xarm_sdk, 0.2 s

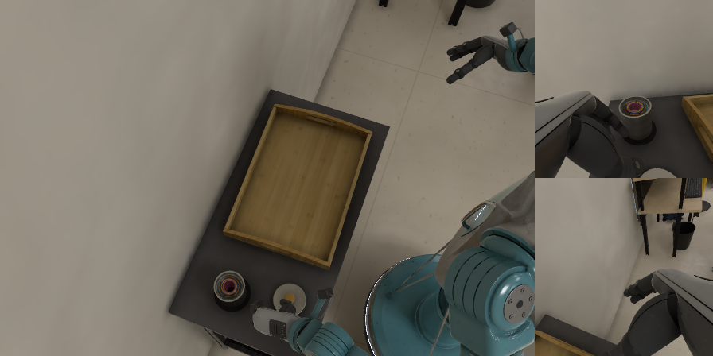R 411 -169 278, 43 66 -62, 52 -74 -42, 96, tips 15 -12 123, 21 106 124, 4 106 125. L 285 449 103, 41 -30 -86, -59 -81 0, 20, tips 15 -22 124, 15 -71 125, 6 -43 74. Base. Camera 91 559 1284, 34 -22 -92, -62 -78 -4
right.set_servo_cartesian([410.9, -168.9, 278.5, -145.6, -41.3, 10.9])
right.set_gripper_position(850)
right.move_thumb(15.0, -11.9, 123.1)
right.move_index(21.2, 105.6, 124.3)
right.move_middle(4.0, 106.2, 125.3)
left.set_servo_cartesian([284.9, 448.9, 102.7, 179.9, -30.8, -36.2])
left.set_gripper_position(178)
left.move_thumb(15.1, -22.3, 124.2)
left.move_index(15.4, -71.3, 125.5)
left.move_middle(6.2, -43.5, 73.8)
base.move(0.0, 0.0, 0.0)

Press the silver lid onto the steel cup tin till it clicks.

right.set_servo_cartesian([411.1, -168.8, 278.4, -145.6, -41.3, 10.8])
left.set_servo_cartesian([257.5, 432.9, 82.7, 179.9, -30.8, -35.7])
left.set_gripper_position(179)
left.move_thumb(15.2, -22.1, 124.2)
left.move_index(15.3, -70.4, 125.4)
left.move_middle(6.1, -43.7, 74.0)
base.move(-0.2, 0.1, 0.0)
